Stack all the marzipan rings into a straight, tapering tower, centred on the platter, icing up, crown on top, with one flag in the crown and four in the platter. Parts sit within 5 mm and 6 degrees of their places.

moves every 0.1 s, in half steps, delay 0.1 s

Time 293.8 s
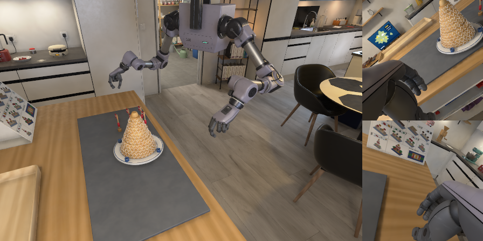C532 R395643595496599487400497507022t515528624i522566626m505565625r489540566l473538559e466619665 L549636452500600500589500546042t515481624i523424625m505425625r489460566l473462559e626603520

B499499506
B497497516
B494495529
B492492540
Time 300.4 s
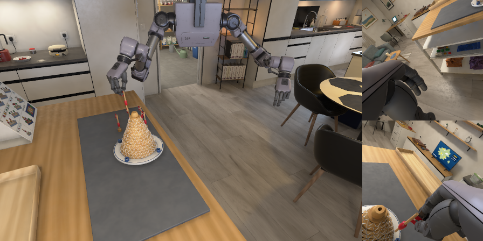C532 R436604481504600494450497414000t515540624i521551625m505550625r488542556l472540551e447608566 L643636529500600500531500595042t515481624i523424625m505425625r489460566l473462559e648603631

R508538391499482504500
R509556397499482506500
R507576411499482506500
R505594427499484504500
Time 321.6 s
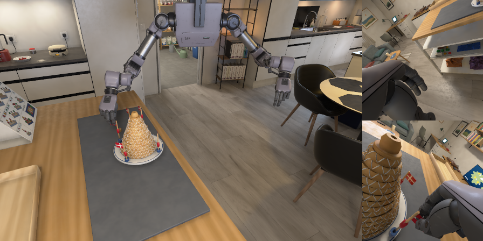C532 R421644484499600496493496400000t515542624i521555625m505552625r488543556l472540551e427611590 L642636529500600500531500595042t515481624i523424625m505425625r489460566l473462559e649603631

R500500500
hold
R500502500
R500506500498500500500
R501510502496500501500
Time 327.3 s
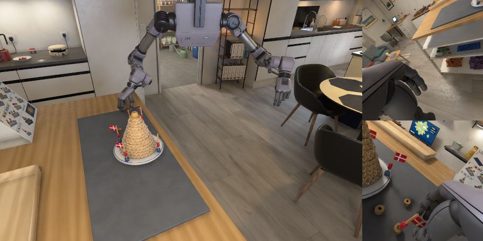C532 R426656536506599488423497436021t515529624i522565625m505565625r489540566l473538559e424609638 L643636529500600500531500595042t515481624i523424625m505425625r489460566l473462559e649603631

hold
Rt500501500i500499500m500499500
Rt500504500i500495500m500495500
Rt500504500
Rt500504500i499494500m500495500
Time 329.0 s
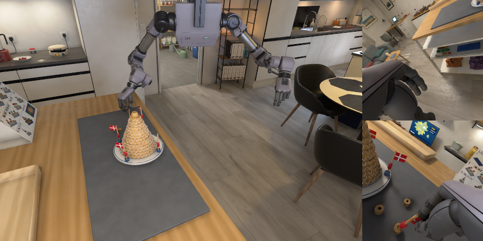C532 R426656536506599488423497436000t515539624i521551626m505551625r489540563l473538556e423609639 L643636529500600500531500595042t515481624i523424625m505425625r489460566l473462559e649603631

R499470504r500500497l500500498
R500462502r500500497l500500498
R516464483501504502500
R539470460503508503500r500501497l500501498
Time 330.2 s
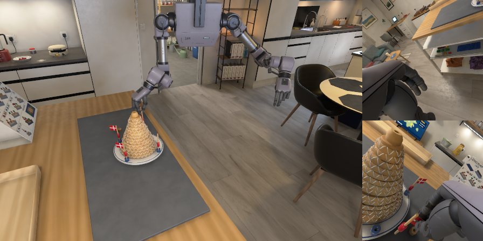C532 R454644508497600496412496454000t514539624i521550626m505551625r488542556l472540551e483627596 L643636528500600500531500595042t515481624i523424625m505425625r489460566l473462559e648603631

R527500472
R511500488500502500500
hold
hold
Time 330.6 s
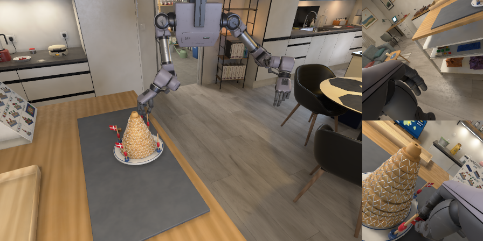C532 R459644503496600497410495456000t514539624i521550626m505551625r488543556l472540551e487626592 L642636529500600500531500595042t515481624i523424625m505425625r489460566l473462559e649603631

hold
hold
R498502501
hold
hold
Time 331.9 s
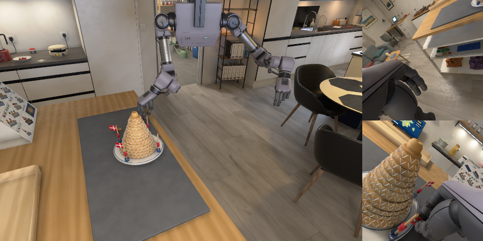C532 R458647503494600495410493456000t514539624i521550626m505551625r488543556l472540551e487626594 L643636529500600500531500595042t515481624i523424625m505425625r489460566l473462559e649603631

R500512500
R500512500
R500512500
R500512500
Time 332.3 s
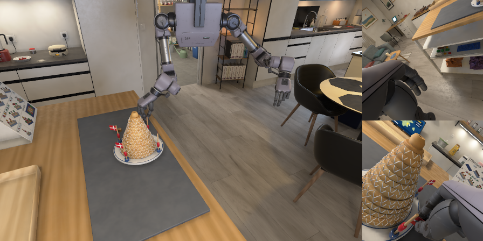C532 R458650503494600495410493456000t514539624i521550626m505551625r488543556l472540551e486627595 L642636529500600500531500595042t515481624i523424625m505425625r489460566l473462559e649603631

R500510500
R500510500
hold
hold
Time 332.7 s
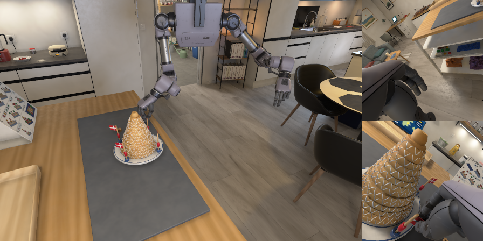C532 R458652503494600495410493456000t514539624i521550626m505551625r488543556l472540551e486627595 L642636529500600500531500595042t515481624i523424625m505425625r489460566l473462559e649603631

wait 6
Rt502508497i500495498m500497499
Rt501503499i500498499m500499499
Rt500499500i500501500m500501500
hold
Rt500499500i500501500m500501500
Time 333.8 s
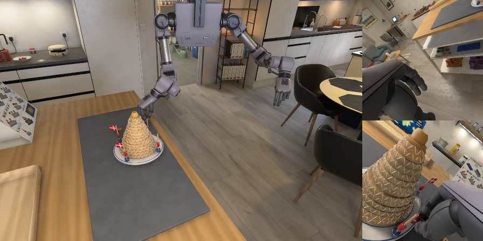C532 R458652503494600495410493456000t515538624i521552626m505552625r488543556l472540551e486627595 L642636529500600500531500595042t515481624i523424625m505425625r489460566l473462559e649603631

Rt500499500i500501500m500501500
Rt500497500i500503500m500503500
Rt500494500i501508500m500508500r500499503l500499502
Rt500490500i501512500m500511500r500498506l500499504
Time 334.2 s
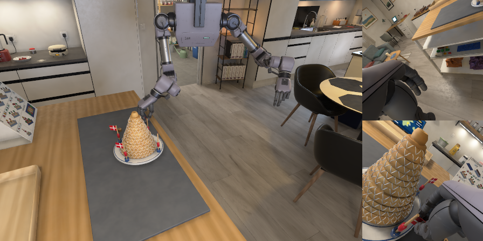C532 R458652503494600495410493456006t514535624i521555626m505556625r488542557l472540551e486627595 L643636529500600500531500595042t515481624i523424625m505425625r489460566l473462559e649603631

Rr500498506l500499504
Rt500496501r500499505l500499505
Rt500500501r500499504l500499504
R500498500t501501500m500501500l500499503
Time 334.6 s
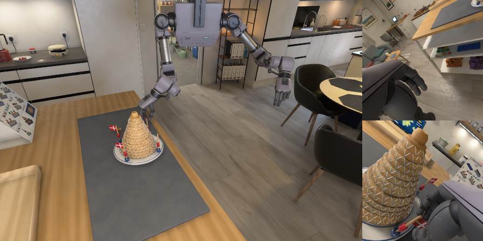C532 R458652503494600495410493456022t514527625i522565626m505565625r489540564l473538557e486627595 L643636529500600500531500595042t515481624i523424625m505425625r489460566l473462559e649603631

R500490500r500500502l500499502
R500480500
R500466498
R497456505
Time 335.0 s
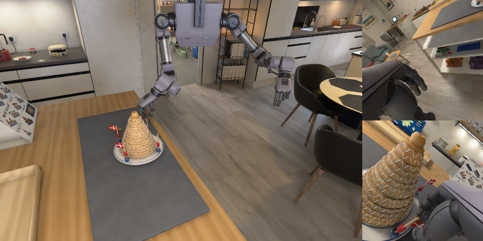C532 R458648503494600495410493456022t515528624i522565626m505565625r489540566l473537559e487626594 L643636529500600500531500595042t515481624i523424625m505425625r489460566l473462559e649603631

R484464539498496500500
R468480579497490497500
R457498609495482495500
R451506618494478492500
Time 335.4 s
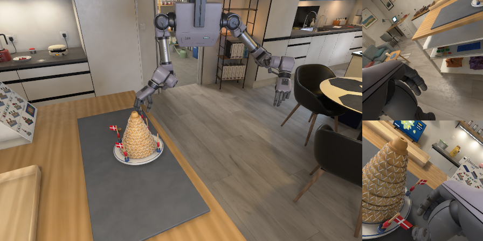C532 R453643517496600492413493451022t515528624i522565626m505565625r489540566l473537559e481629607 L643636529500600500531500595042t515481624i523424625m505425625r489460566l473462559e649603631

R450512622494476492500
R453514616494476492500
R462510596496482493500
R472508573498488493500
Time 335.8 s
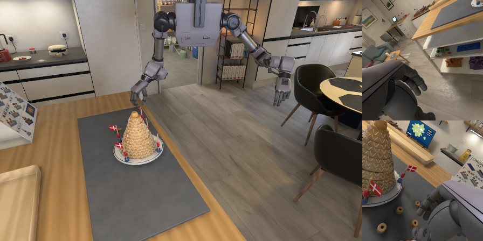C532 R444645540503599488422495437022t515528624i522565626m505565625r489540566l473537559e456625639 L642636529500600500531500595042t515481624i523424625m505425625r489460566l473462559e649603631

R484506539
hold
hold
R500500500
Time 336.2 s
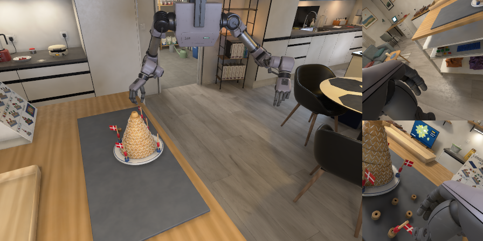C532 R442646545506599487424496436022t515528624i522565626m505565625r489540566l473537559e447620647 L643636528500600500531500595042t515481624i523424625m505425625r489460566l473462559e649603631

R500504502
R500522498
R503540495
R504548493
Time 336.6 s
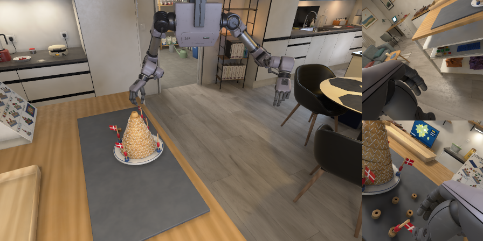C532 R442650545505599488424496436022t515528624i522565626m505565625r489540566l473537559e450620647 L642636529500600500531500595042t515481624i523424625m505425625r489460566l473462559e649603631

R504546493
R501528496
hold
hold
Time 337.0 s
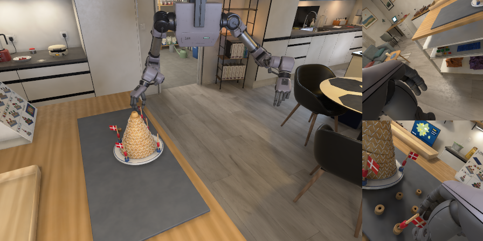C532 R443656544505599487424496436022t515528624i522565626m505565625r489540566l473537559e453621647 L642636529500600500531500595042t515481624i523424625m505425625r489460566l473462559e649603631

R500500500
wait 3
R502500499
hold
hold
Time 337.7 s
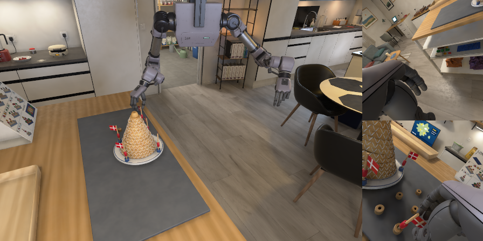C532 R443656544505599487424496436022t515528624i522565626m505565625r489540566l473537559e453621647 L642636529500600500531500595042t515481624i523424625m505425625r489460566l473462559e649603631

hold
Rt500501500i500497499m500499500
Rt500505500i499494499m500496500
hold
Rt500504500i500496500m500496500
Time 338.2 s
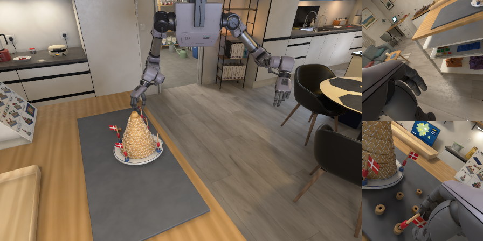C532 R443656544505599487424496436016t515531624i522561625m505563625r489540566l473537559e453621647 L643636529500600500531500595042t515481624i523424625m505425625r489460566l473462559e649603631

Rt500504500i500497500m500496500
Rt500504500i500497500m500496500
Rt500504500i500496500m500495500
Rt500504500i500496500m500495500
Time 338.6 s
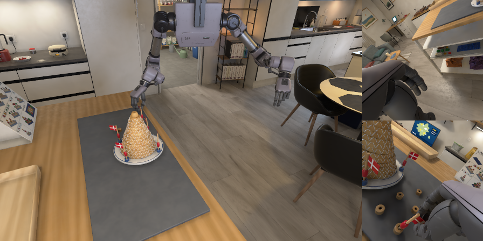C532 R443656544505599487424496436006t515536624i521557625m505558625r489540566l473537559e453621647 L643636529500600500531500595042t515481624i523424625m505425625r489460566l473462559e649603631

Rt500504500i500496500m500495500
Rt500504500i500496500m500495500
Rt500505500
Rt500504498i500499499m500499499
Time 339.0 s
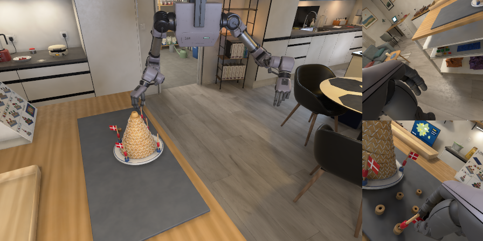C532 R443656544505599487424496436000t515539625i521553626m505552626r489540566l473537559e453621647 L642636529500600500531500595042t515481624i523424625m505425625r489460566l473462559e649603631

Rt501508496i500497498m500498498r500500497l500500498
Rt501511495i500495497m500496497
Rr500500497l500500497
Rt501509497r500500497
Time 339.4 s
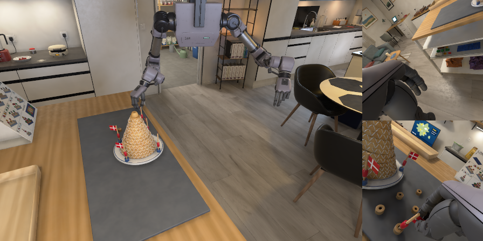C532 R443656544505599487424496436000t515541624i521553625m505552625r489540563l473537558e453621647 L642636529500600500531500595042t515481624i523424625m505425625r489460566l473462559e649603631

Rr500500497l500500498
Rr500500497l500500498
hold
R500498500r500501497l500501498
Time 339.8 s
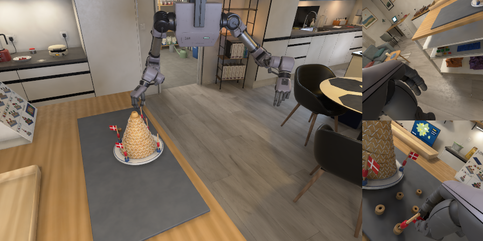C532 R443656544505599487424496436000t515541624i521553624m505552624r489540560l473537555e453621647 L642636529500600500531500595042t515481624i523424625m505425625r489460566l473462559e649603631

R500490502
R497480503
R497470503r500501499l500501498
R498458500
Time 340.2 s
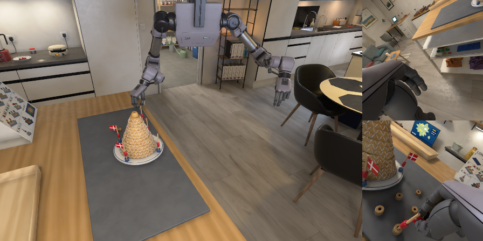C532 R443654544505599487424496436000t515541624i521553624m505552624r488541557l473538553e451621647 L643636529500600500531500595042t515481624i523424625m505425625r489460566l473462559e649603631

R501444478500496500500
R504432450501488502500r500501499l500501499
R506426425503480503500
R509422414503474503500
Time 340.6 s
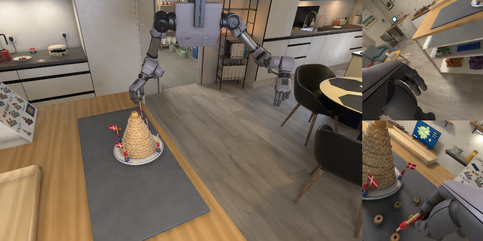C532 R443642538505599488427496432000t515541624i521553624m505552624r488543556l472540551e447623634 L643636529500600500531500595042t515481624i523424625m505425625r489460566l473462559e649603631

R508422407503470505500
R509424405503468505500
R508428407503466505500
R508426407503464505500
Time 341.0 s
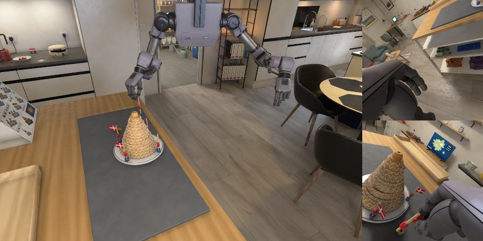C532 R445625519504600492444495417000t515541624i521553624m505552624r488543556l472540551e443623607 L643636529500600500531500595042t515481624i523424625m505425625r489460566l473462559e649603631

R509426405503464505500
R509428405501464504500
R509428403501464506500
R509430405501468506500
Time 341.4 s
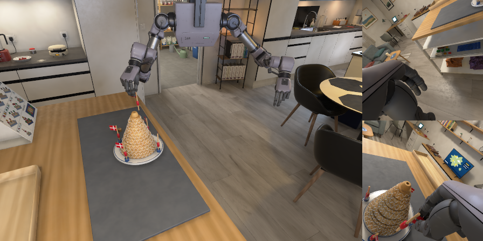C532 R446610499502600495468496405000t515541624i521553624m505552624r488543556l472540551e444616582 L643636529500600500531500595042t515481624i523424625m505425625r489460566l473462559e649603631

R511436406501470506500
R510442408499474504500
R507462419499480504500
R507484438500486502500
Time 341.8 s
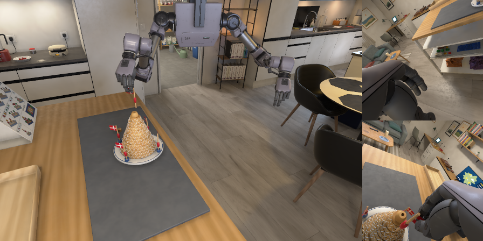C532 R448597479500600496488496401000t515541624i521553624m505552624r488543556l472540551e451606562 L642636528500600500531500595042t515481624i523424625m505425625r489460566l473462559e649603631

R504498468
R500500490498498501500
R500502500
hold
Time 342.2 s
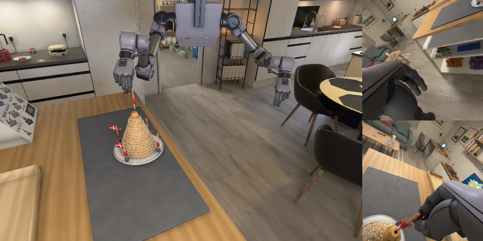C532 R449596473499600496493496400000t515541624i521553624m505552624r488543556l472540551e453604559 L642636529500600500531500595042t515481624i523424625m505425625r489460566l473462559e649603631

hold
hold
R498502500
R497506497498500501500
R497510497
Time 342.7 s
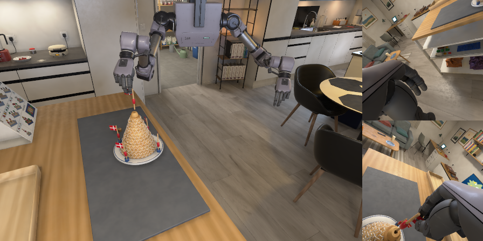C532 R448597473499600495493495400000t515541624i521553624m505552624r488543556l472540551e453604559 L643636529500600500531500595042t515481624i523424625m505425625r489460566l473462559e649603631

R498512500
R500512500
R500510500
R500510500
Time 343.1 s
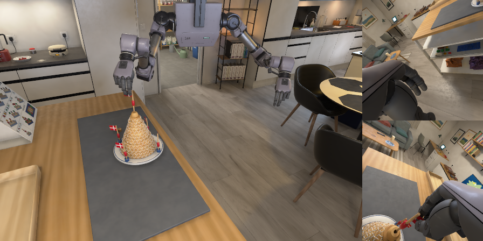C532 R448599473498600495493494400000t515541624i521553624m505552624r488543556l472540551e453606560 L642636529500600500531500595042t515481624i523424625m505425625r489460566l473462559e649603631

R500512500
R500512500
R500512500
R500512500
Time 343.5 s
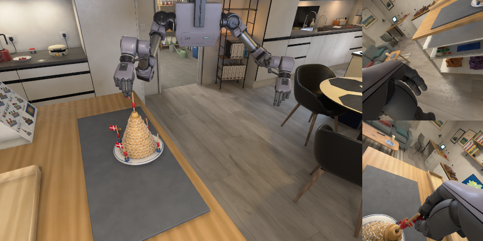C532 R448601473498600494493494400000t515541624i521553624m505552624r488543556l472540551e453607562 L643636529500600500531500595042t515481624i523424625m505425625r489460566l473462559e649603631

R500512500
R500512500
R500512500
R500508500
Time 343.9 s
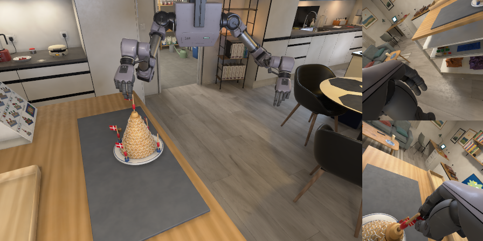C532 R448604473498600494493494400000t515541624i521553624m505552624r488543556l472540551e453608563 L643636529500600500531500595042t515481624i523424625m505425625r489460566l473462559e649603631

hold
hold
Rt501506498i500496499m500498499
Rt500501500i500499500m500499500
Rt500499500i500501500m500501500
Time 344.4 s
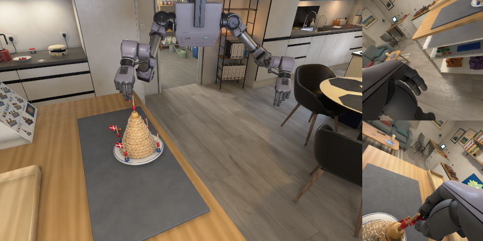C532 R448605473498600494493494400000t515541624i521553625m505552625r488543556l472540551e453608563 L642636529500600500531500595042t515481624i523424625m505425625r489460566l473462559e649603631

hold
Rt500499500i500501500m500501500
Ri500501500m500501500
Rt500496500i500504500m500504500
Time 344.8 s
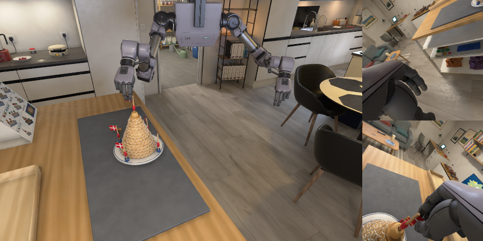C532 R448605473498600494493494400000t515539624i521555625m505553625r488543556l472540551e453608563 L642636529500600500531500595042t515481624i523424625m505425625r489460566l473462559e649603631

Rt500492500i501508500m500509500r500499504l500499503
Rt500489500i501511500m500512500r500499505l501498505
Rt500488500i501512500m500513500r500499505l501498506
Rt500488501i501512501m500512501r500499505l500499505
